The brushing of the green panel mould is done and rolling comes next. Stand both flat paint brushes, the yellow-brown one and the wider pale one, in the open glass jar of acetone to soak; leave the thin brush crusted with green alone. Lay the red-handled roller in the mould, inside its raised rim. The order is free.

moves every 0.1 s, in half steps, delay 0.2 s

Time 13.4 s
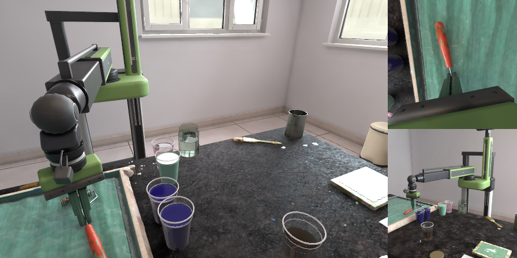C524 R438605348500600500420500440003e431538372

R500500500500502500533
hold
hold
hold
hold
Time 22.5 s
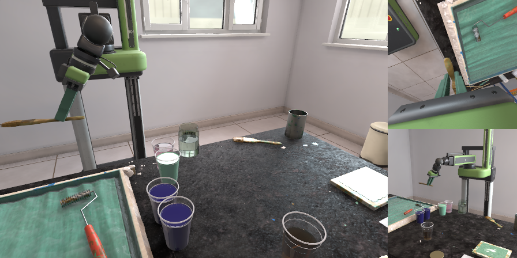C524 R406561399453586478531493405016e428503437

R605478538432566472500
R613478532434564467500
R621478530433562462500
R626478531434558457500
R628476532436556451500
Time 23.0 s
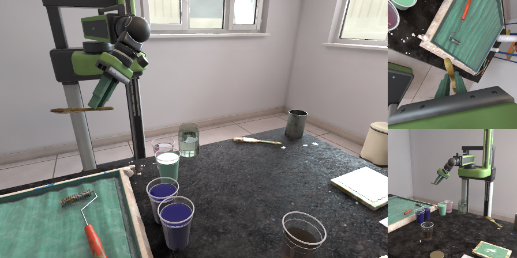C524 R430556409453578459475443421016e445503455

R625476539438552447500
R622476543441548445500
R618478548446544442500
R615478550449542438500
R609478552452540436500
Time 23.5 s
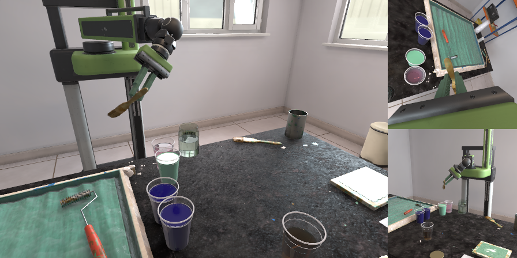C524 R459550417461570440427436474016e465503472

R608476550456538435500
R608478547460534438500
R606478544466530439500
R589482536472524449500
R566486525481518460500
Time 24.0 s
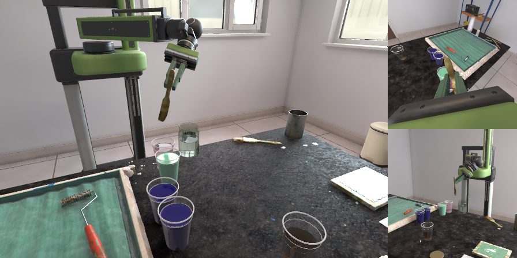C524 R484545429473562426404477516016e479503489

R536492512490510478500
R515498505
hold
hold
hold
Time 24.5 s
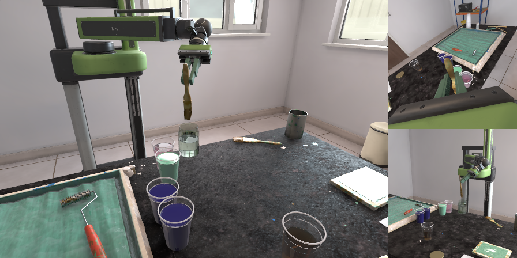C524 R495543433478559422404502528016e487503496

R500506500e498506501
R500518500e498520501
R500536500e498534501
R500550500e499546498
R500562500499500498500e498552497
R500566500e497554495
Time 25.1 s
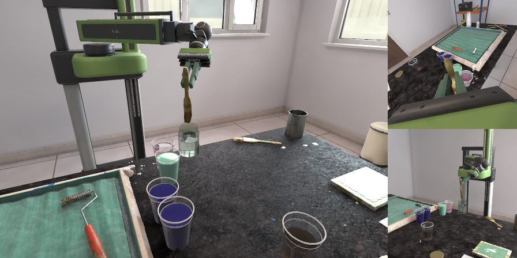C524 R495547433479559422404501528016e487506496

R500562500e498554497
R500560500e501552497
R500560500e501552497
R500560500e501552497
R499558498497500502500e502552499
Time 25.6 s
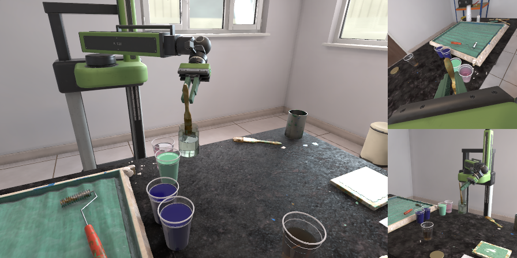C524 R495560433479560423404502528016e486519496

R500558500e502552499
R500558500e502552499
R500554500e501552502
R500544500e500552504
R500530500e502536503
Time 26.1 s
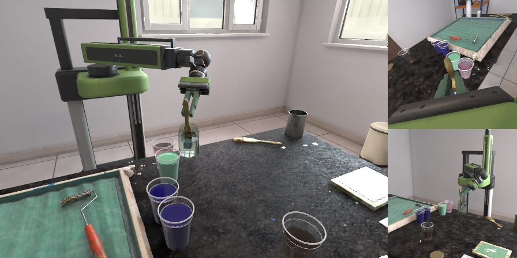C524 R495571433479560423404502528016e486531496

hold
hold
hold
R502500499500500500529
hold
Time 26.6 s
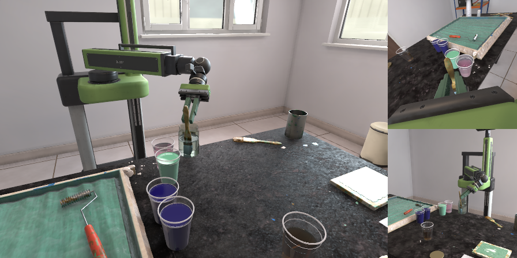C524 R495577433479558422404502527016e487538496

hold
hold
R498500501
R503500512
R507500526
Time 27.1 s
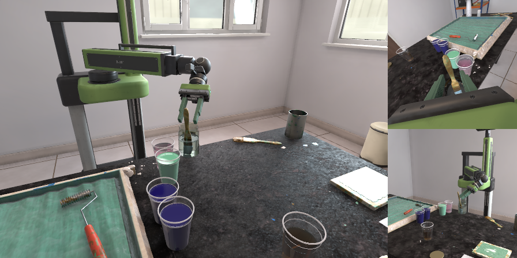C524 R495577433479559422404502527045e487538496

R514500544
R516500554
R511500543
R505502523
R502502506
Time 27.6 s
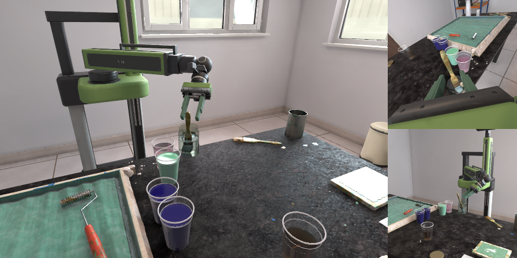C524 R497577440479558422404502527045e488538502

hold
hold
hold
hold
R500490500e500490500
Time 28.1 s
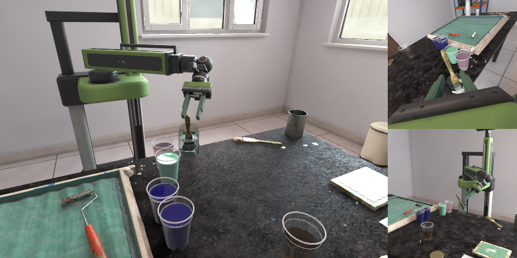C524 R498577443479559422404502527045e489538504

R500476500e500476500
R500462500e500462500
R500458500e500458500
R500468500e500466500
hold
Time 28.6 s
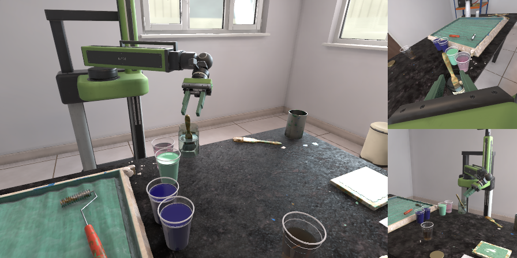C524 R498573443479558422404502527045e489535504

hold
hold
R512516523512490511500
R528534548527476523500
R556556566544460539500
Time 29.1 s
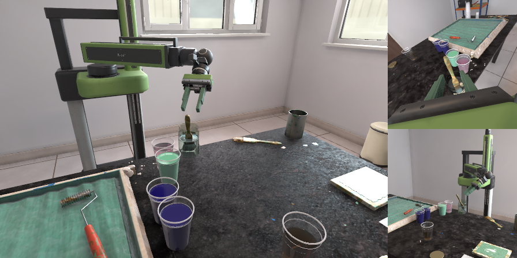C524 R498570443479559422404501527045e489531504

R580568570555450545500
R605574556563444547500
R620570540565442546500
R629560520564442540500
R632550506561444532500
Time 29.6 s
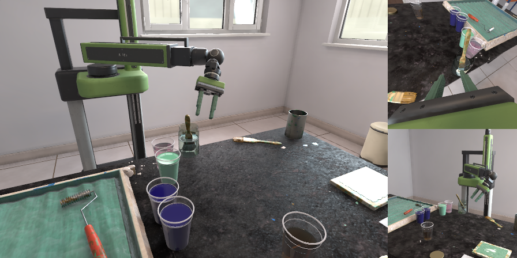C524 R514583457481578441406468488045e500531505

R631542497556446524500
R631536493552448519500
R632530492552446514500
R635524492550444511500
R640518496551440505500
